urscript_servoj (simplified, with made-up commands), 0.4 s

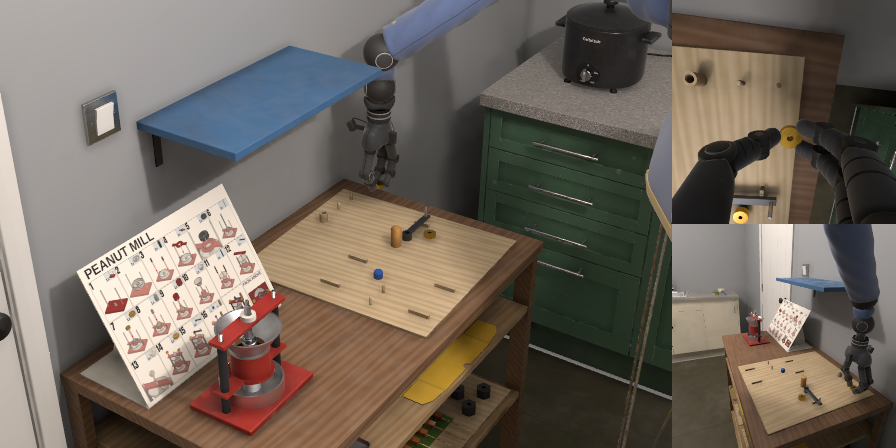R joints 85 71 -123 74 -51 6 -142, 638 -824 875, 3 -3 -100, -53 -85 1, 18, tips 0 -16 176, 15 25 178, -15 26 178. Torso joints 923. Base. Camera 714 1522 2129, 1 -86 -51, -100 -1 -1
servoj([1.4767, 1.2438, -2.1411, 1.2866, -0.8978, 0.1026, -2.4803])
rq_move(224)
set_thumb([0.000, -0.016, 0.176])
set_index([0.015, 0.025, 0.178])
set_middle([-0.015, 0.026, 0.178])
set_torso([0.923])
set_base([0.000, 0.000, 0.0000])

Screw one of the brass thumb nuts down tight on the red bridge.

servoj([1.5888, 1.4164, -2.1009, 1.7181, -0.9812, -0.2839, -2.4320])
rq_move(249)
set_thumb([0.000, -0.005, 0.172])
set_index([0.015, 0.017, 0.175])
set_middle([-0.015, 0.016, 0.176])
set_base([0.000, 0.000, 0.0010])
